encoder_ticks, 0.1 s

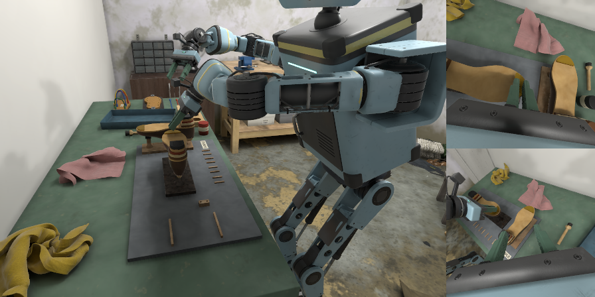R joints 123 87 -93 109 -63 55 -31, 492 -380 281, 51 56 -66, 74 -68 -1, 55. L joints 106 -12 -92 76 -133 88 91, 530 -153 157, 62 1 -79, 2 -100 1, 8. Torso joints 449. Base. Camera 574 749 501, -22 -87 -44, -97 24 1
3445,3042,995,3293,1329,2669,1696,55,3252,1908,1004,2918,532,3054,3088,8,449,0,0,2048

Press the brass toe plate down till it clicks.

3445,3042,995,3292,1329,2669,1696,55,3252,1908,1005,2918,532,3054,3088,7,449,0,0,2048
